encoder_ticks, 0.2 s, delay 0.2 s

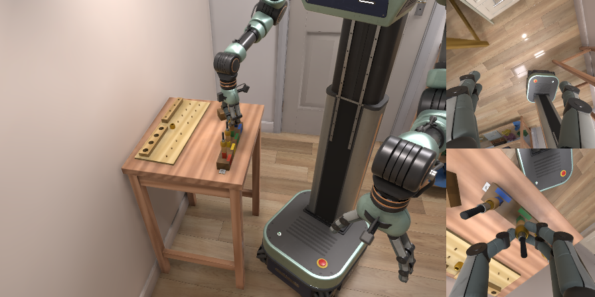R joints -35 25 115 23 -77 -65, 233 -321 109, 1 3 -100, 26 96 3, 11, tips 0 -15 145, 12 14 146, -12 12 146. L joints 22 15 86 15 -108 89, 524 334 253, 0 0 -100, 0 -100 0, 126, tips 0 75 145, 12 -74 147, -12 -74 147. Torso joints 922. Base. Camera 972 410 850, -52 -56 -65, -69 72 -6
1653,2333,3353,2305,1171,1312,11,0,-15,145,12,14,146,-12,12,146,2300,2221,3027,2217,815,3060,126,0,75,145,12,-74,147,-12,-74,147,922,0,0,2048

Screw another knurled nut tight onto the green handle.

1641,2320,3364,2275,1182,1919,0,0,14,128,12,-9,135,-12,-10,134,2300,2221,3027,2217,815,3060,126,0,75,145,12,-74,147,-12,-74,147,922,0,0,2048
